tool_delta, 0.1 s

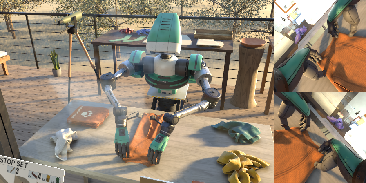R -88 909 1101, 4 100 -3, 7 -3 -100, 40, tips 15 19 125, 21 74 125, 4 74 125, -13 75 122, -28 77 109. L 59 914 1057, -4 100 1, 64 2 77, 40, tips 15 -19 124, 21 -74 125, 4 -75 125, -13 -75 122, -28 -77 109. Base. Camera 1733, -2 45 89, 100 4 0

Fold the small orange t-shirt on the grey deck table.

R500500503500500500499t500500499i500500500m500500500r500500500l500500500 L500501504500500500501t500500500m500500500l500500500 B500500500
